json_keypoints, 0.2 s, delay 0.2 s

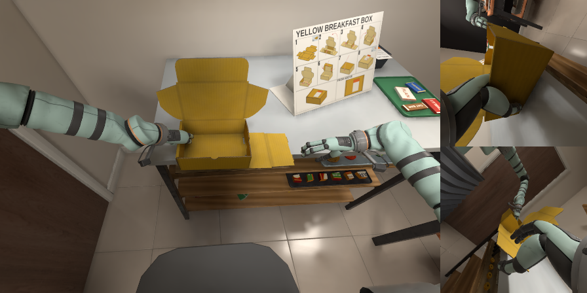R 413 -324 898, 7 50 -86, 12 86 50, 51, tips 13 8 104, 18 71 106, 3 71 105. L 517 95 880, 52 4 -85, -8 100 0, 5, tips 10 -33 104, 18 -50 104, 4 -51 105. Base. Camera 110 -8 1403, 58 -4 -81, -7 -100 0
{"right": {"points": [404.2, -383.6, 1001.7, 408.8, -354.2, 880.2, 417.2, -293.7, 915.7], "thumb": [12.5, 7.7, 104.1], "index": [18.0, 70.9, 105.8], "middle": [3.3, 70.8, 105.2]}, "left": {"points": [454.6, 89.9, 982.3, 516.1, 107.4, 879.9, 518.1, 82.6, 879.9], "thumb": [9.9, -32.8, 103.6], "index": [17.9, -49.7, 103.9], "middle": [3.9, -50.7, 105.5]}, "base": [0.0, 0.0, 0.000]}

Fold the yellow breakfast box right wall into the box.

{"right": {"points": [405.2, -385.7, 981.4, 409.1, -354.4, 860.4, 416.8, -294.7, 896.4], "thumb": [12.6, 7.8, 104.2], "index": [18.0, 71.1, 105.8], "middle": [2.7, 70.9, 104.7]}, "left": {"points": [453.8, 90.7, 976.3, 516.3, 105.7, 874.5, 517.9, 85.8, 874.5], "thumb": [14.3, -45.6, 99.1], "index": [17.7, -47.0, 102.9], "middle": [3.5, -43.8, 103.2]}, "base": [-0.2, 0.0, 0.000]}
